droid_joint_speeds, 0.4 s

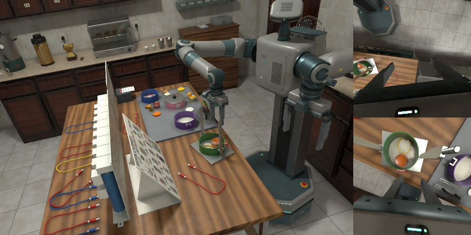R joints 101 17 -100 110 -83 80 88, 514 3 120, 1 0 -100, 5 -100 0, 61. L joints -19 123 22 100 121 -85 21, 506 502 305, 0 0 -100, 0 100 0, 128. Torso joints 688. Base. Camera 1219 963 915, -37 -76 -53, -86 49 -11

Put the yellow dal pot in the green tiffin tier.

[0.07, 0.56, -0.08, 0.47, -0.06, -0.02, -0.26, 0.52, 0.00, 0.00, 0.00, 0.00, 0.00, 0.00, 0.00, 0.00, 0.001, 0.000, 0.000, 0.000]
